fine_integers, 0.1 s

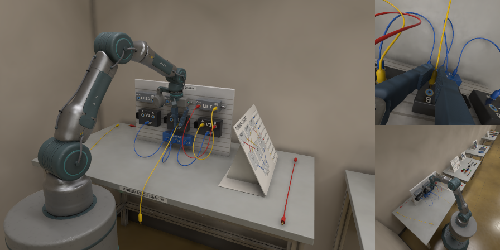R 631 -85 164, 10 1 -99, -7 100 0, 11. Base. Camera -523 -722 593, 85 43 -31, 46 -89 3
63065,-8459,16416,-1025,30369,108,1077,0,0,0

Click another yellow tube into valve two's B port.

63064,-8408,16384,-1028,30373,107,748,2,16,0
